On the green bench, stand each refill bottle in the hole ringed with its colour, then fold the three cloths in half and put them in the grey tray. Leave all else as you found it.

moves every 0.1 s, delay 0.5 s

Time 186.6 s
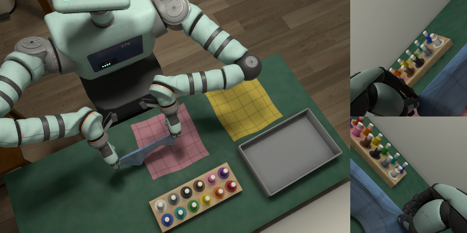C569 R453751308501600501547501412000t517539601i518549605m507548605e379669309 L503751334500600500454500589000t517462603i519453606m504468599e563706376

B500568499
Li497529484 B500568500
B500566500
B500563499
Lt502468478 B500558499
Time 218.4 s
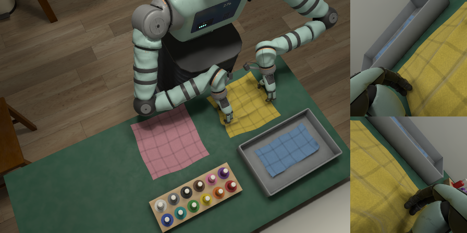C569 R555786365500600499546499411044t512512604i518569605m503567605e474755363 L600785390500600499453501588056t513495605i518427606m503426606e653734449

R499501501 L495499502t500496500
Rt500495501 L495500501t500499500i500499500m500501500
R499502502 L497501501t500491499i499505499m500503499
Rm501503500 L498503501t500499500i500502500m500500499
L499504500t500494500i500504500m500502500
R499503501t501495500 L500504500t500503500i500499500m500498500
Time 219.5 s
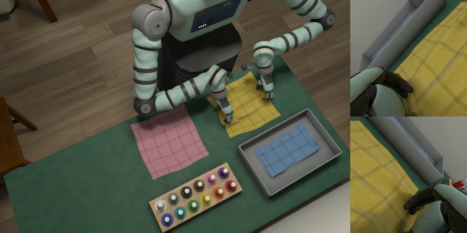C569 R555786365500600499546500411043t512512605i518567605m504568605e474754363 L598786390500600499453501588043t512488604i518432606m503433605e652736449

Rt500499500 Lt501501500
Rt501515497i500490498m500495499 Lt501484498i500511499m500505500
Rt503530492i499480496m500489498 Lt503468492i499521496m500510498
Rt504539486i499475493m500485497 Lt504459485i499527492m500514496
Rt504535485i499480493m500485496 Lt504464485i499522492m501517496
Rt498482506i501512504m499497502 Lt502485493i500511496m501516497
Rt498474507i501514504 Lt501493498i500507499m500509500
Rt498470507i502516504m499506504 Lt500498501i501505500m500503502
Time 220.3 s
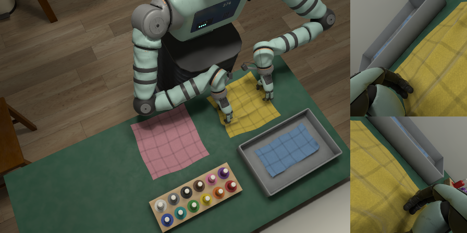C569 R555787366500600500546500411037t512515604i518561604m504568605e474754362 L598786390500600499453501588039t512486604i518436605m503433605e652736449

Rt499481502i502514502 Lt499504503i501503501m500500502
Rt500485501i501512501m500504501 Lt499506504i501502501
R500499500500500500500t500487501i501509501m500504502 L500499500500500500500m500500501
Ri500506500m500505501 L499499500i500502500m500500501
Rt500494501i500501500m500504501 Lt500499500i500502500m500501501
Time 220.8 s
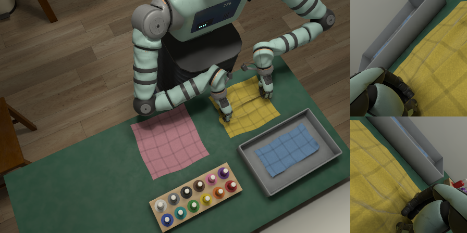C569 R555787366500600499546499411018t513526603i517556605m503558605e474755363 L598787390501600499453501588000t514461599i517449603m504448602e652736449

Rt500498500i499495499 Li500502500
Rt501500500i499493499 Lm500501500
Rt500501500m500502500
Rt500502500i500497500 Lt500501500i500501500
Rt501499499i500503500m500506499 Li500501500
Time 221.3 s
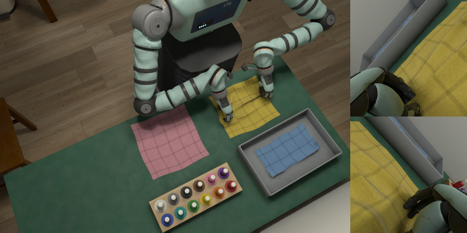C569 R555786365500600499546499411041t512511605i519568606m503561606e474755363 L599787390501600498453502588004t513466603i518452604m504449604e652736449

R499501500501500500500 L499501501t500503501i500499500m500500501
R499502500 Lt500505502i500498501m500499501
R499503500501500501500t501500500 Lt500506502i500497501
Rt501503500i500499500m500501500 L499502501i500497501
Rt501513499i500493499m500497500 Lt500500502i500501501m500503501
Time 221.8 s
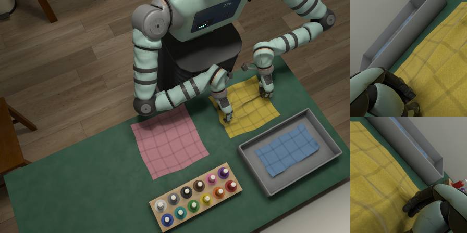C569 R555786365500600499546499411038t512512605i518561605m503563606e474755363 L599787390501600498453502588003t513466603i518452604m504450604e652736449

Rt502526494i499484497m500492499 Lt500499501i500503501m500504501
Rt504539486i499475492m500487497 Lt500498501
R500503500t504537484i499477492m500485496 Lt500496500i500505500m500500499
Rt503522489i500484494m500484497 Lt500495500i500506499
Ri500484494m500488498 Lt500499500i500507499m500499500
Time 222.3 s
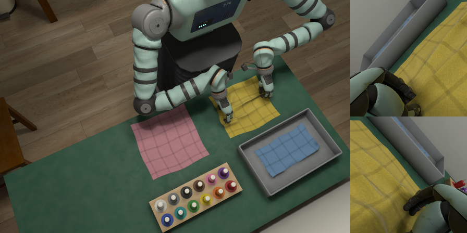C569 R555787366499600500546501411040t513512604i518564605m503566604e474754363 L599787390501600498453502588005t513468603i517452605m504450605e652736449

R499500501t503518490i500482493m500492499 Lt501488496i500509497m500504499
Rt502520489i498480492m501492498 Lt503474487i498520491m500510497
Rt502521488i497480491m501492497 Lt506461476i497528484m500515493
Rt503522487i499479490m501491497 Lt506459473i496529482
Rt503524486i499478489m500491497 Li496529483
